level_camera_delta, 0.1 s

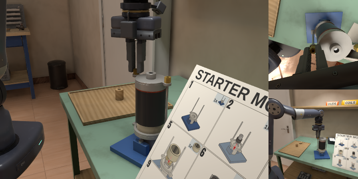R 4 170 611, 0 100 0, 88 0 -47, 12. Camera 394, 0 35 94, 100 1 0

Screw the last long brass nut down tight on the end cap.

R499500500500504500488
